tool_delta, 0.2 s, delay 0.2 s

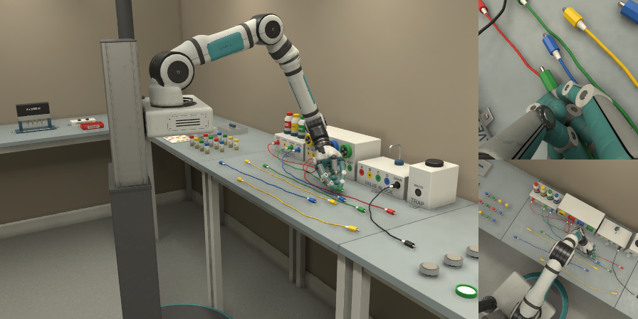R 328 550 1571, 21 77 -60, -25 64 73, 19, tips 0 30 93, 9 -3 148, -4 -8 130, 7 -12 112, -9 -3 148. Base. Camera 578, -1 27 96, 100 3 0

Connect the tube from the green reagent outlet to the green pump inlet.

R500497496500500499505t500498506i496499499m495496494r504498494l506502497 B500500500
